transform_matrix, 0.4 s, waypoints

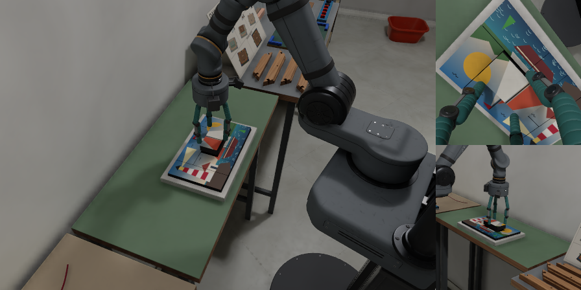R 520 42 68, 0 0 -100, -96 -27 0, 77. Base. Camera 57 612 756, 43 -56 -71, -80 -60 -1
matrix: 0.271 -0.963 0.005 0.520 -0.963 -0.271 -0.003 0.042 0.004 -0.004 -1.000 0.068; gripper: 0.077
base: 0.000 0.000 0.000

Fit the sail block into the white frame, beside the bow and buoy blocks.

matrix: 0.269 -0.963 0.005 0.517 -0.963 -0.269 -0.003 0.041 0.005 -0.004 -1.000 0.060; gripper: 0.072
